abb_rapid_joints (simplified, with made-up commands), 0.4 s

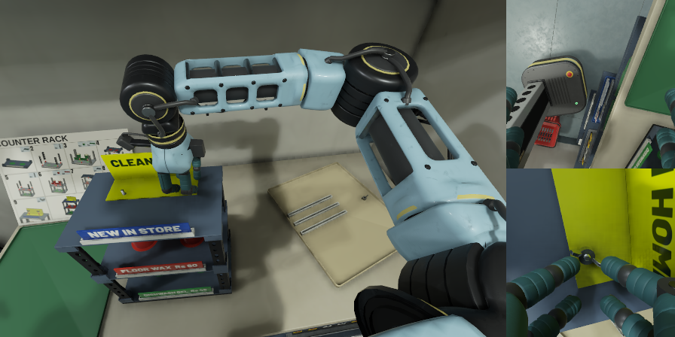R joints 106 32 -95 102 -87 92 -75, 477 -100 1219, 16 -8 -98, 80 -57 18, 15, tips 19 -16 131, 19 16 131, -19 16 131, -19 -16 131. L joints 117 104 -118 124 -91 91 12, 332 402 1121, -1 -9 -100, 99 -17 0, 112, tips 19 66 131, 19 -66 131, -19 -66 131, -19 66 131. Torso joints 873. Base. Head -32 44. Camera 123 -42 1577, 61 -38 -70, -53 -85 0
T_ROB_R: MoveAbsJ [105.6,32.4,-94.7,102.5,-86.6,91.8,-75.4], v10, fine, tool0;
T_ROB_R: g_MoveTo 15.4;
T_ROB_R: Set_thumb [18.6,-15.7,130.9];
T_ROB_R: Set_index [18.6,16.0,130.7];
T_ROB_R: Set_middle [-18.6,15.7,130.9];
T_ROB_R: Set_ring [-18.6,-16.0,131.0];
T_ROB_L: MoveAbsJ [116.8,103.5,-117.5,124.2,-90.8,91.0,12.5], v10, fine, tool0;
T_ROB_L: g_MoveTo 111.7;
T_ROB_L: Set_thumb [18.8,66.4,130.9];
T_ROB_L: Set_index [18.6,-65.9,130.7];
T_ROB_L: Set_middle [-18.6,-66.0,130.9];
T_ROB_L: Set_ring [-18.6,65.7,130.8];
Set_torso [873.3];
Set_base [0.0,0.0,0.0];
Set_head [-31.9,44.1];

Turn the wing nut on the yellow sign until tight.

T_ROB_R: MoveAbsJ [103.3,31.8,-94.4,100.0,-84.2,91.4,-57.8], v40, fine, tool0;
T_ROB_R: g_MoveTo 15.3;
T_ROB_R: Set_thumb [18.6,-15.5,130.8];
T_ROB_R: Set_index [18.6,15.7,130.7];
T_ROB_R: Set_middle [-18.6,15.6,130.8];
T_ROB_R: Set_ring [-18.6,-15.7,130.9];
T_ROB_L: MoveAbsJ [116.8,103.4,-117.5,124.2,-90.8,91.0,12.6], v10, fine, tool0;
T_ROB_L: Set_thumb [18.8,66.2,131.0];
T_ROB_L: Set_index [18.6,-66.0,130.6];
T_ROB_L: Set_middle [-18.6,-66.9,131.3];
T_ROB_L: Set_ring [-18.6,65.8,130.7];
Set_base [0.0,-0.1,0.0];
